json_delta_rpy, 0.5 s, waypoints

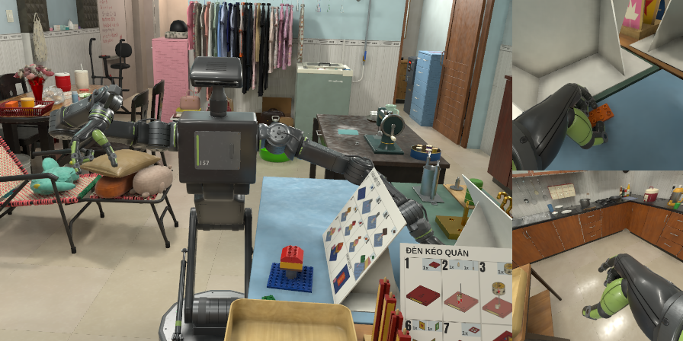R 527 -294 352, 50 41 -76, 64 -77 0, 54, tips 15 0 124, 14 94 125, 7 43 74, -10 40 66, -21 39 60. L 521 682 0, 38 -8 -92, -21 -98 -1, 16, tips 17 -25 107, 17 -67 108, 6 -45 63, -10 -42 56, -22 -42 51. Base. Camera 1643 68 739, -94 4 -33, 4 100 3

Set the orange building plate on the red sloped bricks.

{"right": {"position": {"x": 0.1, "y": 0.3, "z": 0.0}, "thumb": {"thumb_x": 0.2, "thumb_y": 0.6, "thumb_z": 0.4}, "index": {"index_x": 0.1, "index_y": 0.4, "index_z": -0.2}, "middle": {"middle_x": 0.0, "middle_y": 0.0, "middle_z": -0.7}, "ring": {"ring_x": 0.0, "ring_y": 0.1, "ring_z": -0.5}, "little": {"little_x": 0.1, "little_y": -0.4, "little_z": -0.4}}, "left": {"position": {"x": -0.2, "y": 0.1, "z": 9.9}, "rotation": {"roll": -0.1, "pitch": 0.0, "yaw": 0.0}, "grip": 0.01, "thumb": {"thumb_x": 0.1, "thumb_y": -7.0, "thumb_z": -3.3}, "index": {"index_x": 1.0, "index_y": 7.9, "index_z": -3.4}, "middle": {"middle_x": 0.0, "middle_y": -0.1, "middle_z": 0.0}, "ring": {"ring_x": -0.6, "ring_y": -0.5, "ring_z": -0.5}, "little": {"little_x": 0.2, "little_y": -0.4, "little_z": -0.5}}, "base": {"forward": -0.1, "left": 0.1, "turn_left": 0.0}}
